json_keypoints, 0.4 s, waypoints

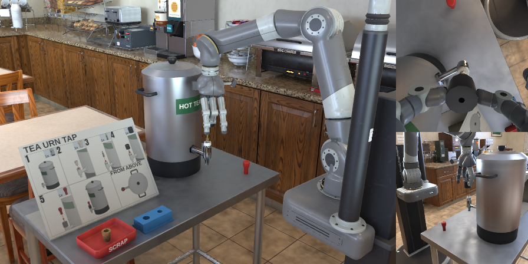R 571 101 255, 1 1 -100, -90 44 0, 35, tips 0 -31 157, 30 98 175, 0 27 159, -30 94 176. Camera -553 1044 759, 73 -58 -35, -62 -78 0
{"arm": {"points": [570.4, 99.9, 375.0, 595.7, 88.6, 255.0, 546.5, 112.9, 254.9], "thumb": [0.0, -30.7, 157.3], "index": [30.3, 98.3, 175.4], "middle": [0.0, 27.5, 159.4], "ring": [-30.3, 93.9, 175.9]}}

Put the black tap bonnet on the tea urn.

{"arm": {"points": [570.9, 106.8, 356.0, 589.5, 99.3, 236.0, 553.6, 117.0, 236.0], "thumb": [0.0, -23.6, 154.4], "index": [30.3, 98.2, 175.5], "middle": [0.0, 14.0, 153.8], "ring": [-30.3, 94.0, 175.9]}}
